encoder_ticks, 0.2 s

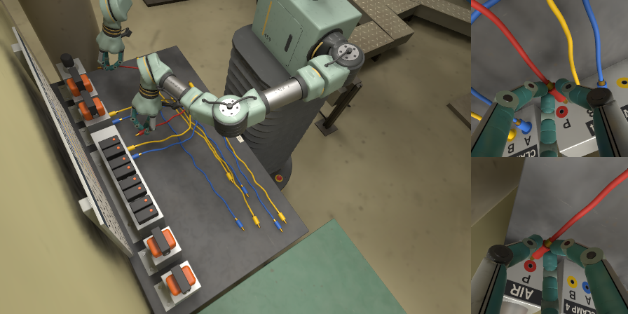R joints 86 55 -101 92 96 -76 -23, 578 -363 74, 29 -2 -96, 6 100 -1, 8, tips 0 -18 150, 7 5 147, -8 5 147. L joints 80 0 -90 74 97 -107 23, 577 -45 75, 27 11 -95, -8 99 9, 8, tips 0 17 149, 8 -6 148, -7 -6 147. Torso joints 415. Base. Camera 725 536 962, -36 -33 -87, -83 53 15
3031,2670,903,3098,3140,1181,1788,8,0,-18,150,7,5,147,-8,5,147,2956,2052,1018,2885,3152,830,2304,8,0,17,149,8,-6,148,-7,-6,147,415,0,0,2048

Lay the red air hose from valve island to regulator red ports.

3007,2629,923,2987,3204,1191,1610,0,0,-7,146,4,-1,144,-6,-1,145,2930,2018,1055,2767,3126,877,2110,0,0,6,144,6,1,146,-5,1,145,415,0,0,2048
